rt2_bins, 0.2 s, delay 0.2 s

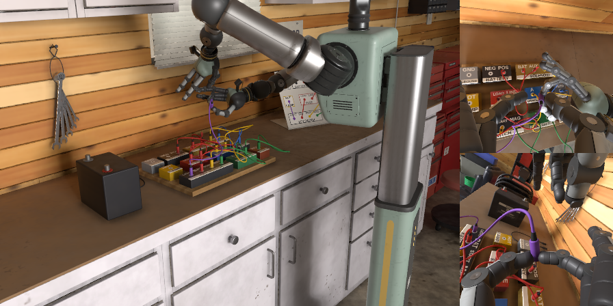R 597 -4 239, 51 84 -18, 76 -33 56, 5, tips 0 -13 128, 23 78 145, 0 10 130, -23 87 142. L 601 25 322, 40 -38 -83, -41 -89 20, 24, tips 0 21 145, 23 -101 131, 0 -20 147, -23 -102 129. Base. Camera -320 1440 658, 47 -82 -33, -87 -49 -2

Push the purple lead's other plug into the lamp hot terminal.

0 128 128 128 128 128 128 255 128 128 128 128 128 128 128 127 127 128 128 128 127 126 126 128 126 127 207 128 128 128 128 128 128 128 128 128 128 128 128 128 128 128
